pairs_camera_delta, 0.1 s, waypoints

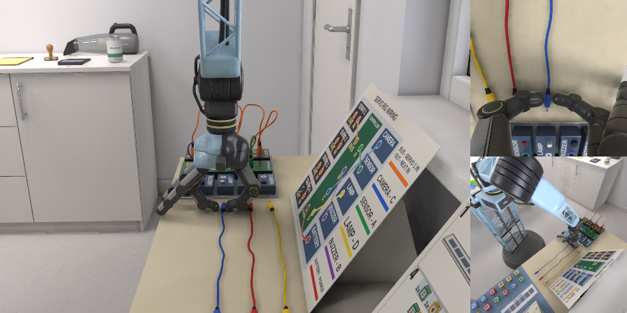R -27 113 1068, 1 94 33, -100 -1 5, 13, tips 0 -19 157, 30 125 157, 0 17 160, -30 125 157. Base. Camera 463, -2 -94 -33

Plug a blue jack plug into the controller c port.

position x=+0 y=+1 z=+0 rotation rx=+0.0 ry=+0.0 rz=+0.1 grip=-6 thumb thumb_x=+0 thumb_y=+3 thumb_z=+1 index index_x=+0 index_y=+0 index_z=+0 middle middle_x=+0 middle_y=-4 middle_z=+1 ring ring_x=+0 ring_y=+0 ring_z=+0 | base forward=+0 left=+0 turn_left=+0.0
